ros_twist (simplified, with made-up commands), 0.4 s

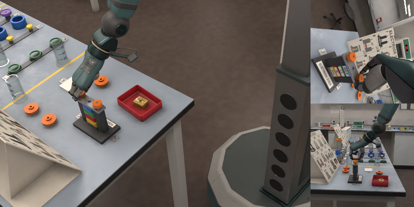R 275 644 984, 44 11 -89, -23 97 1, 13, tips 15 27 124, 15 67 125, 6 43 74. Base. Camera -610 1089 1826, 56 -45 -69, -70 -71 -10

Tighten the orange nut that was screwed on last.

twist: {linear: {x: 0.001, y: -0.002, z: -0.001}, angular: {x: 0.04, y: -0.13, z: 0.11}}
gripper: {position: 0.000}
thumb: {thumb_x: 0.006, thumb_y: 0.064, thumb_z: -0.024}
index: {index_x: 0.011, index_y: -0.064, index_z: -0.026}
middle: {middle_x: 0.000, middle_y: 0.000, middle_z: -0.008}
cmd_vel: {linear: {x: 0.000, y: 0.000}, angular: {z: 0.000}}
